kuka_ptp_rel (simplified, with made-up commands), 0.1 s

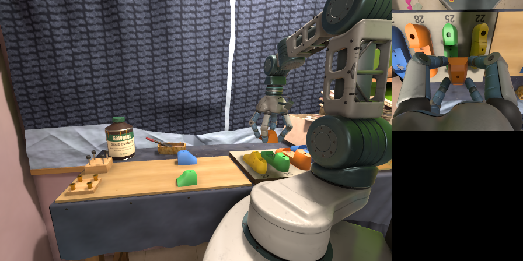R joints 122 -70 0 114 -1 66 -46, 169 -384 126, 1 0 -100, 100 -8 1, 59, tips 0 -40 157, 40 0 157, 0 38 157, -37 0 157. Torso joints 446. Base. Camera 55 339 324, 51 -82 -25, -85 -53 1

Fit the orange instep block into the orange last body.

PTP_REL {A1 0.06, A2 0.14, A3 0.10, A4 -0.08, A5 0.00, A6 -0.02, A7 -0.20}
GRIP(43.9)
SET_middle({middle_x 1.0, middle_y 0.0, middle_z 0.0})
